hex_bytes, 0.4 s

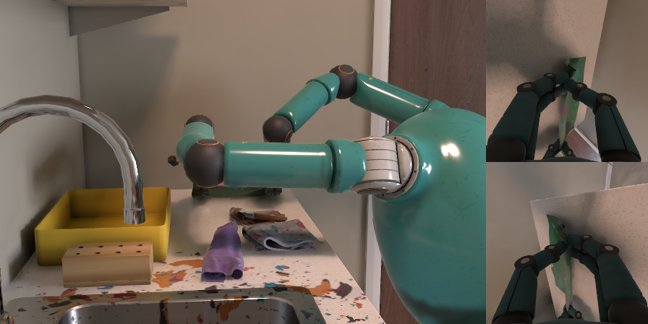R 77 371 1614, -3 75 66, 6 66 -75, 0, tips 0 -8 144, 12 8 145, -12 8 145. L -116 365 1603, -4 75 67, -4 -67 74, 0, tips 0 4 143, 12 -5 145, -12 -7 145. Base. Camera 412, 0 18 98, 100 1 0

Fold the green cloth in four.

80E90D7D882A7FF802FFF8008008008008008008008008007F76E67DF7C38017FEFEC800800800800800800800800800800800800
